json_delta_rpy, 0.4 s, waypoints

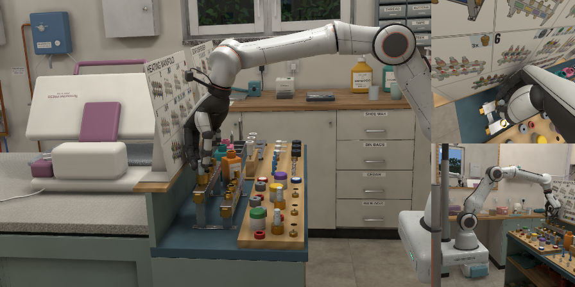R 734 34 1038, -7 40 -91, 65 -68 -34, 16, tips 21 48 176, 33 84 178, 9 86 178, -14 58 90, -30 55 82. Base. Camera 450 1349 1435, 17 -95 -25, -98 -17 -5

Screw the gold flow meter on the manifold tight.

{"arm": {"position": {"x": -0.3, "y": 0.3, "z": -0.1}, "rotation": {"roll": 0.0, "pitch": 0.1, "yaw": -13.5}, "grip": 0.00, "thumb": {"thumb_x": 1.3, "thumb_y": 10.9, "thumb_z": -2.6}, "index": {"index_x": -0.8, "index_y": -5.6, "index_z": -1.7}, "middle": {"middle_x": 0.1, "middle_y": -5.5, "middle_z": -2.4}, "ring": {"ring_x": 0.0, "ring_y": -0.5, "ring_z": 2.1}, "little": {"little_x": 0.4, "little_y": 0.3, "little_z": 1.0}}}
